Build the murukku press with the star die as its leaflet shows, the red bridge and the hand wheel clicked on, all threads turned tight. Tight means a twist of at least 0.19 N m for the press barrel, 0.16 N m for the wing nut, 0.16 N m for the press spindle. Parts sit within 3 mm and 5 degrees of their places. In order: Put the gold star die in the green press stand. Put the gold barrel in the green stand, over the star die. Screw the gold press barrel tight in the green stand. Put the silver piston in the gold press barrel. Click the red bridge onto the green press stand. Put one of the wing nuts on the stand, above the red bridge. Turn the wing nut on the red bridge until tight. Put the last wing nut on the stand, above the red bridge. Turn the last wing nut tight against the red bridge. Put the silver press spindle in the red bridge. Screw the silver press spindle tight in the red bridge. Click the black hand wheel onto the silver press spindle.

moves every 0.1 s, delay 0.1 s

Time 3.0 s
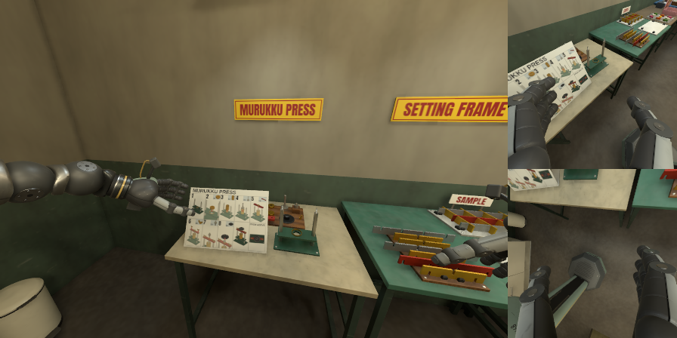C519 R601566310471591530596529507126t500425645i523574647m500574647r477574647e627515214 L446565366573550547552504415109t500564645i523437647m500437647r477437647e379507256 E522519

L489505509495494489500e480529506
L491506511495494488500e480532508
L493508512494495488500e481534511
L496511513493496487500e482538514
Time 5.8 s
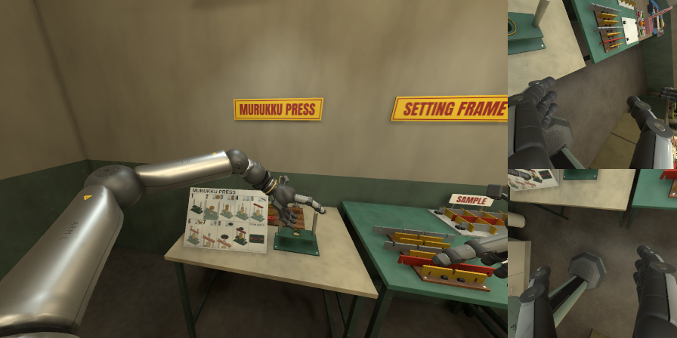C519 R601566310471591530596529507126t500425645i523574647m500574647r477574647e627515213 L544584373573568494556435448109t500564645i523437647m500437647r477437647e423538334 E522519

L500497502504492519500e536465492
L495494505505490518500
L491491507506489516500
L488489508506489515500e528472486
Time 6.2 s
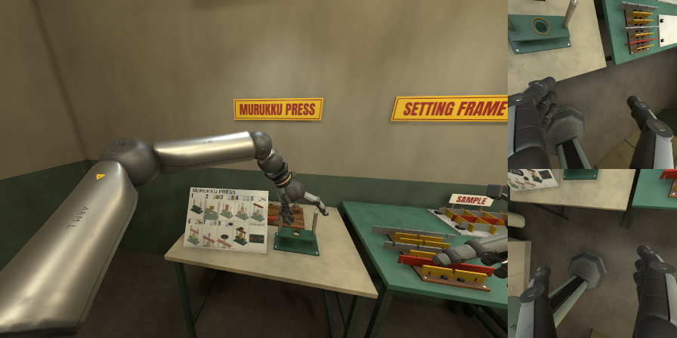C519 R601566310471591530596529507126t500425645i523574647m500574647r477574647e627515213 L543583375552585507577457453109t500564645i523437647m500437647r477437647e438523331 E522519

L486487509506490514500e527473484
L486485509506490512500e523477485
L486486508506490510500e520482487
L487487506506492508500
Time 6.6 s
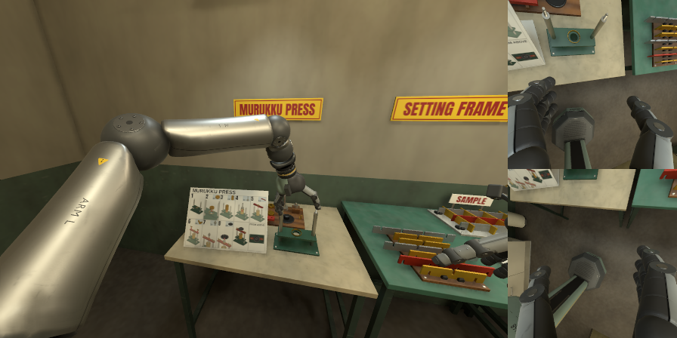C519 R601566310471591530596529507126t500425645i523574647m500574647r477574647e627515213 L537578380533592521590477463109t500564645i523437647m500437647r477437647e447512325 E522519

L488488505505493507500
L490489504504494505500
L493492502503496503500
hold
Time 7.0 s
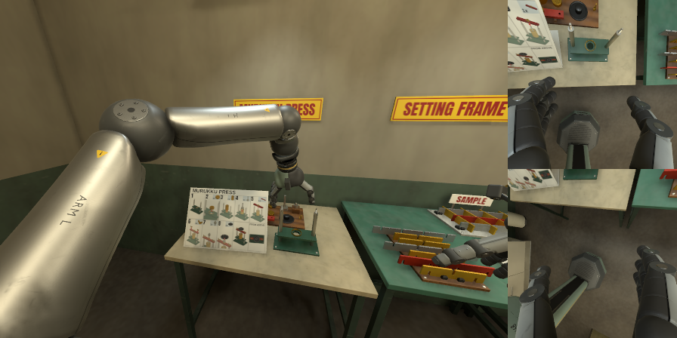C519 R601566310471591530596529507126t500425645i523574647m500574647r477574647e627515213 L532573383522593531595487471109t500564645i523437647m500437647r477437647e452507320 E522519

hold
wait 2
L498499499
L497499500
hold
